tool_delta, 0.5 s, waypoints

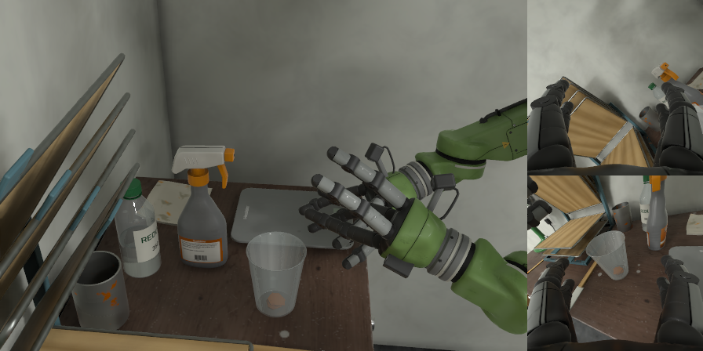R 99 553 697, -86 36 -35, -26 28 92, 126, tips 18 -74 147, 18 74 147, -18 74 147, -18 -74 147. L 75 390 580, -87 -30 39, 2 77 64, 126, tips 18 74 147, 18 -74 147, -18 -74 147, -18 74 147. Camera 659, 0 54 84, 100 0 0

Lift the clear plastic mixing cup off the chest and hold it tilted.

R489506521523484454500t500500500i500500500m500500500r500500500 L544554465465520504500
